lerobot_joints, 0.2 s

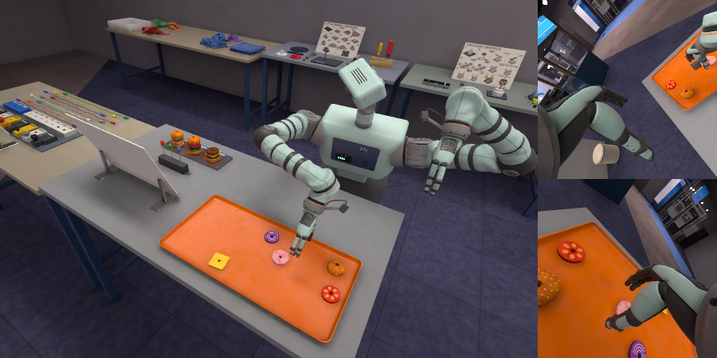R joints 114 38 -82 82 -143 97 -128, 641 -21 82, -1 -1 -100, 99 -16 0, 62, tips 12 2 105, 18 77 105, 3 77 105. L joints 124 84 -54 106 141 -128 98, 483 244 331, 0 0 -100, -100 0 0, 81, tips 13 10 103, 18 -89 104, 3 -90 105. Torso joints 137. Base. Camera 1229 124 782, -72 -33 -61, -45 89 4
{"right_j1.pos": 113.8, "right_j2.pos": 37.7, "right_j3.pos": -81.7, "right_j4.pos": 82.4, "right_j5.pos": -143.2, "right_j6.pos": 96.8, "right_j7.pos": -128.0, "right_grip.pos": 77, "right_thumb_x.pos": 12.4, "right_thumb_y.pos": 1.9, "right_thumb_z.pos": 104.7, "right_index_x.pos": 17.5, "right_index_y.pos": 76.5, "right_index_z.pos": 105.2, "right_middle_x.pos": 3.4, "right_middle_y.pos": 77.0, "right_middle_z.pos": 105.3, "left_j1.pos": 123.6, "left_j2.pos": 83.6, "left_j3.pos": -54.3, "left_j4.pos": 105.7, "left_j5.pos": 140.7, "left_j6.pos": -127.9, "left_j7.pos": 98.0, "left_grip.pos": 100, "left_thumb_x.pos": 12.7, "left_thumb_y.pos": 10.3, "left_thumb_z.pos": 103.3, "left_index_x.pos": 17.8, "left_index_y.pos": -89.0, "left_index_z.pos": 104.3, "left_middle_x.pos": 3.4, "left_middle_y.pos": -89.5, "left_middle_z.pos": 105.2, "t1.pos": 137.1, "forward.pos": 0.0, "left.pos": 0.0, "turn_left.pos": 0.0}

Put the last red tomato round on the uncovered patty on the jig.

{"right_j1.pos": 113.5, "right_j2.pos": 28.6, "right_j3.pos": -80.0, "right_j4.pos": 68.5, "right_j5.pos": -140.5, "right_j6.pos": 89.0, "right_j7.pos": -135.2, "right_grip.pos": 78, "right_thumb_x.pos": 12.6, "right_thumb_y.pos": 1.5, "right_thumb_z.pos": 104.7, "right_index_x.pos": 17.5, "right_index_y.pos": 77.0, "right_index_z.pos": 105.2, "right_middle_x.pos": 3.4, "right_middle_y.pos": 76.4, "right_middle_z.pos": 105.0, "left_j1.pos": 123.6, "left_j2.pos": 83.6, "left_j3.pos": -54.2, "left_j4.pos": 105.7, "left_j5.pos": 140.7, "left_j6.pos": -127.9, "left_j7.pos": 98.0, "left_grip.pos": 100, "left_thumb_x.pos": 12.7, "left_thumb_y.pos": 10.3, "left_thumb_z.pos": 103.3, "left_index_x.pos": 17.8, "left_index_y.pos": -89.0, "left_index_z.pos": 104.3, "left_middle_x.pos": 3.4, "left_middle_y.pos": -89.5, "left_middle_z.pos": 105.2, "t1.pos": 137.1, "forward.pos": 0.0, "left.pos": 0.0, "turn_left.pos": 0.0}
